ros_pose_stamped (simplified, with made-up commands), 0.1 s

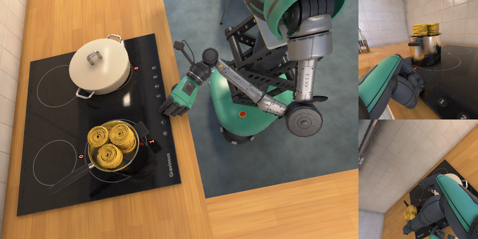R 450 88 1330, 37 91 -16, 87 -40 -28, 96, tips 15 -12 123, 21 106 124, 4 106 125, -13 107 122, -28 104 102. L 492 315 935, 71 11 -69, -33 -83 -46, 0, tips 21 -44 80, 17 -49 125, 6 -44 75, -10 -40 66, -22 -39 60. Camera 414 650 1619, 4 -38 -92, -98 18 -12
right_pose: {position: {x: 0.4499, y: 0.0884, z: 1.3298}, orientation: {x: -0.687, y: -0.332, z: -0.479, w: 0.434}}
right_gripper: {position: 0.0960}
right_thumb: {thumb_x: 0.0149, thumb_y: -0.0120, thumb_z: 0.1231}
right_index: {index_x: 0.0211, index_y: 0.1056, index_z: 0.1242}
right_middle: {middle_x: 0.0039, middle_y: 0.1063, middle_z: 0.1253}
right_ring: {ring_x: -0.0126, ring_y: 0.1067, ring_z: 0.1216}
right_little: {little_x: -0.0281, little_y: 0.1043, little_z: 0.1022}
left_pose: {position: {x: 0.4916, y: 0.3150, z: 0.9349}, orientation: {x: -0.886, y: 0.248, z: -0.357, w: 0.159}}
left_gripper: {position: 0.0000}
left_thumb: {thumb_x: 0.0210, thumb_y: -0.0445, thumb_z: 0.0804}
left_index: {index_x: 0.0171, index_y: -0.0486, index_z: 0.1248}
left_middle: {middle_x: 0.0060, middle_y: -0.0439, middle_z: 0.0748}
left_ring: {ring_x: -0.0098, ring_y: -0.0401, ring_z: 0.0659}
left_little: {little_x: -0.0224, little_y: -0.0389, little_z: 0.0596}

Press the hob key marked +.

right_pose: {position: {x: 0.4502, y: 0.0881, z: 1.3299}, orientation: {x: -0.687, y: -0.332, z: -0.479, w: 0.434}}
left_pose: {position: {x: 0.4926, y: 0.3157, z: 0.9225}, orientation: {x: -0.887, y: 0.247, z: -0.357, w: 0.161}}
left_thumb: {thumb_x: 0.0208, thumb_y: -0.0442, thumb_z: 0.0806}
left_index: {index_x: 0.0167, index_y: -0.0477, index_z: 0.1241}
left_middle: {middle_x: 0.0060, middle_y: -0.0439, middle_z: 0.0747}
left_ring: {ring_x: -0.0097, ring_y: -0.0401, ring_z: 0.0659}
left_little: {little_x: -0.0224, little_y: -0.0389, little_z: 0.0595}
